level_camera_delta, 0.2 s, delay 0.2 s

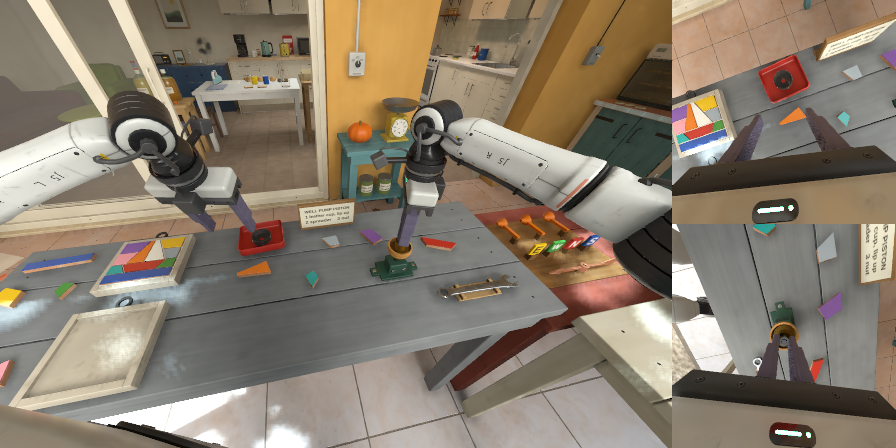R 160 378 376, 0 100 -1, 18 1 98, 16. L -236 337 373, 0 94 34, 100 1 -1, 80. Base. Head 13 42. Camera 505, 0 67 75, 100 0 0

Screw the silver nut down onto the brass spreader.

R499500503501598500495 L500501501 B500500500
